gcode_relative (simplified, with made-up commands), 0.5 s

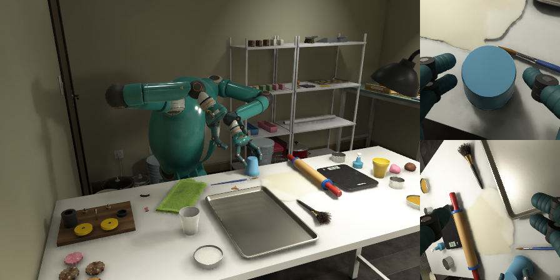R 407 -407 259, 66 -4 -75, -72 -28 -63, 80, tips 0 -49 146, 12 48 147, -12 48 146. L 400 -157 65, 59 -34 -73, -52 -85 -3, 65, tips 0 42 145, 12 -41 146, -12 -41 147. Base. Camera 818 -1475 652, -41 85 -33, 91 42 -3

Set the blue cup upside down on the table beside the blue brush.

T1 G91 G1 X0.0 Y0.0 Z0.0 A0.0 B0.0 C0.0 S80.4
T2 G91 G1 X-7.9 Y5.1 Z33.5 A0.0 B0.0 C0.0 S71.5
T2 M100 (thumb) 0.0 2.7 0.0
T2 M100 (index) 0.0 -2.5 0.0
T2 M100 (middle) 0.0 -2.8 0.0
